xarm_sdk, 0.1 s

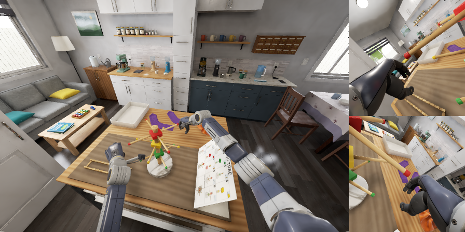R 704 -65 1144, 7 5 -100, 85 53 8, 32, tips 14 23 124, 24 70 125, 7 71 125, -10 41 66, -21 39 60. L 516 304 1154, 45 27 -85, -72 -45 -53, 32, tips 15 -23 125, 24 -70 125, 7 -70 125, -10 -41 66, -22 -39 60. Base. Head 0 37. Camera 121 0 1712, 79 0 -61, 0 -100 0
right.set_servo_cartesian([704.3, -65.1, 1143.9, 175.2, -0.2, 121.9])
right.set_gripper_position(285)
right.move_thumb(14.4, 23.4, 124.3)
right.move_index(24.2, 70.4, 125.1)
right.move_middle(6.6, 70.7, 125.0)
right.move_ring(-9.8, 40.7, 66.5)
right.move_little(-21.0, 39.5, 59.6)
left.set_servo_cartesian([516.0, 303.7, 1153.6, -148.0, -0.5, -58.0])
left.set_gripper_position(284)
left.move_thumb(14.7, -23.1, 124.5)
left.move_index(23.7, -69.9, 125.3)
left.move_middle(6.7, -70.4, 125.3)
left.move_ring(-9.7, -40.6, 66.4)
left.move_little(-21.5, -38.7, 59.9)
base.move(0.0, 0.0, 0.0)
head.move(0.0, 37.2)

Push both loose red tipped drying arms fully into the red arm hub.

right.set_servo_cartesian([721.8, -92.5, 1167.4, 175.1, 0.2, 121.8])
right.set_gripper_position(367)
right.move_thumb(15.0, 16.2, 124.3)
right.move_index(24.2, 77.6, 125.1)
right.move_middle(6.6, 77.4, 124.9)
right.move_little(-20.8, 39.5, 59.7)
left.set_servo_cartesian([490.1, 325.8, 1174.6, -147.9, -0.1, -57.7])
left.set_gripper_position(365)
left.move_thumb(14.7, -16.4, 124.5)
left.move_index(23.7, -77.2, 125.3)
left.move_middle(6.7, -77.2, 125.3)
left.move_little(-21.3, -38.7, 60.0)
base.move(-0.1, 0.0, 0.0)
head.move(0.1, 37.3)
